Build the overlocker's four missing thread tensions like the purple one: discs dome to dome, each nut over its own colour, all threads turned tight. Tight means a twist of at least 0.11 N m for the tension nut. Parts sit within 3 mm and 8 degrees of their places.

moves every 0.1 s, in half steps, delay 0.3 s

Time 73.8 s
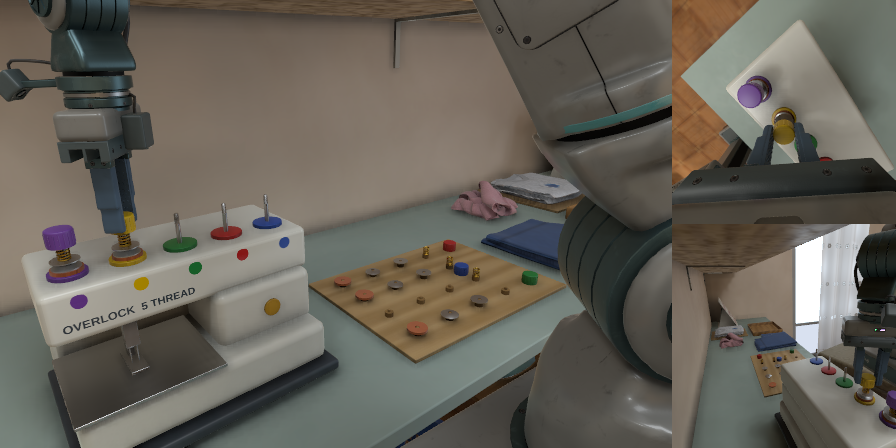C520 R442544371500600500501500600027e510451326

hold
R500502500500498500510
R500502500500498500509
hold
hold
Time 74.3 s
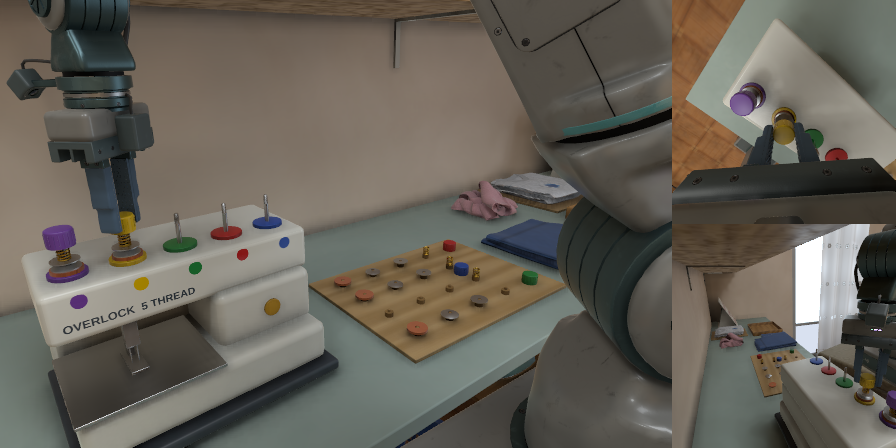C520 R442544371500600501514499599027e509451325

R500500500498476499500
R500500500500432500500
R500500500500398500500
R502498501499384502500
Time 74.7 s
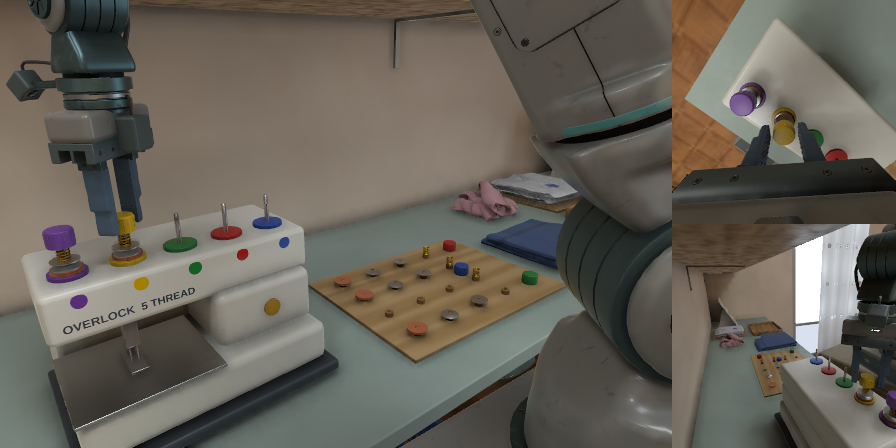C520 R442544371500600501513499599036e509451325

R500498500499384502500
R500500500500382500500
R501500498502382501500
R500500500500382500500
